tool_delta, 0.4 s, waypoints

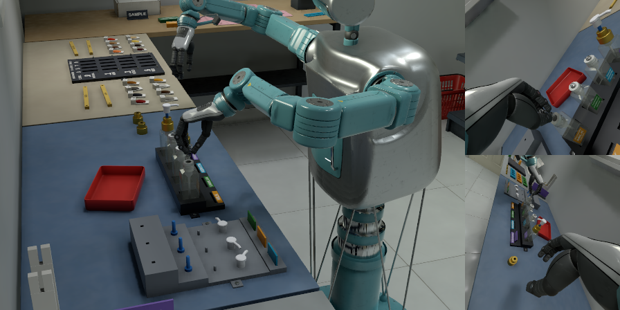R -157 621 1920, 0 100 0, -39 0 -92, 54, tips 15 12 125, 24 81 126, 7 81 126. L -108 672 1440, -22 97 -7, 98 21 -6, 3, tips 15 -38 124, 24 -55 125, 6 -57 126. Base. Camera 839, 0 43 90, 100 0 0

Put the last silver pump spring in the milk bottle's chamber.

R500500500500500500501t500499500i500500500m500500500 L498499504492497501497t501495498i499503499m500502499
